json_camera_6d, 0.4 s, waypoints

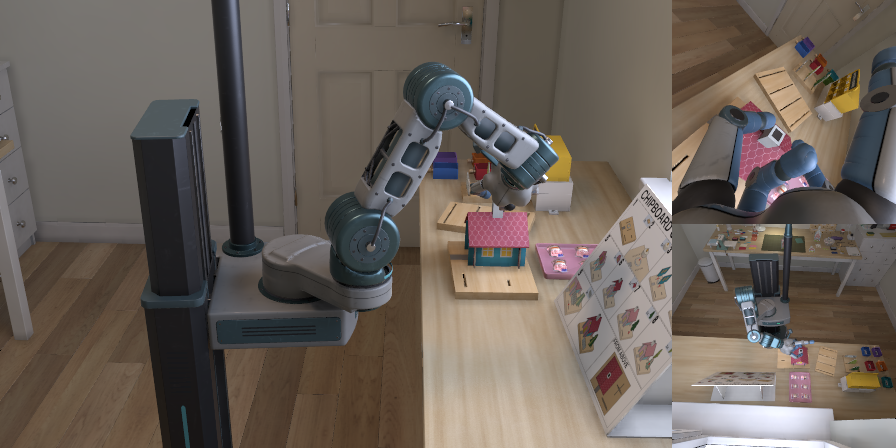R 355 -66 1749, 1 18 98, 100 1 -1, 38, tips 0 -28 158, 126 0 136, 0 28 158, 24 0 98. Base. Camera 856, -2 -91 -42
{"arm": {"position": [0.355, -0.066, 1.749], "rotation": [0.009, -0.984, 0.178, 1.000, 0.008, -0.011], "gripper": 0.038, "thumb": [0.000, -0.028, 0.158], "index": [0.126, 0.000, 0.136], "middle": [0.000, 0.028, 0.158], "ring": [0.024, 0.000, 0.098]}, "base": [0.000, 0.000, 0.000]}

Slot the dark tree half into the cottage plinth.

{"arm": {"position": [0.354, -0.074, 1.746], "rotation": [0.009, -0.984, 0.179, 1.000, 0.008, -0.009], "gripper": 0.038, "thumb": [0.000, -0.028, 0.158], "index": [0.125, 0.000, 0.136], "middle": [0.000, 0.029, 0.158], "ring": [0.023, 0.000, 0.099]}, "base": [0.000, 0.000, 0.000]}
